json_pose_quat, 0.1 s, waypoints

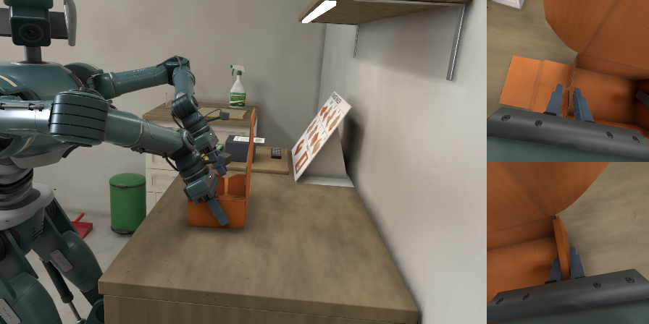R 540 -113 29, 54 1 -84, 1 -100 0, 9. L 507 104 81, 54 -2 -84, -1 -100 2, 21. Base. Camera 640 -1056 449, -6 96 -28, 100 8 5
{"right": {"position": [0.540, -0.113, 0.029], "rotation": [0.002, -0.960, -0.005, -0.280], "gripper": 0.009}, "left": {"position": [0.507, 0.104, 0.081], "rotation": [0.012, 0.959, -0.003, 0.283], "gripper": 0.021}, "base": [0.000, 0.000, 0.000]}

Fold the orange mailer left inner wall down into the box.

{"right": {"rotation": [0.000, -0.960, -0.005, -0.280], "gripper": 0.005}, "left": {"position": [0.502, 0.163, 0.121], "rotation": [0.124, 0.967, -0.020, 0.222], "gripper": 0.000}, "base": [0.000, 0.000, 0.001]}
